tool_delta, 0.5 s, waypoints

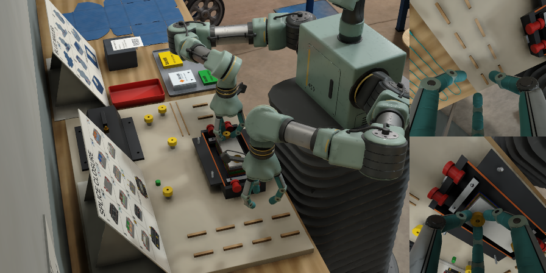R 36 1192 1502, 0 100 0, 43 0 -90, 22, tips 0 -19 146, 17 9 146, -16 9 146. L 113 1122 1152, 0 100 0, -26 0 97, 44, tips 0 30 147, 26 -15 147, -26 -15 147. Base. Camera 1291, -2 62 78, 100 2 0

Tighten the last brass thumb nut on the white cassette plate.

R500500501500500488508t500496500i503502500m496503500 L500500500500500500499t500500500i500500500m500500499 B500500500
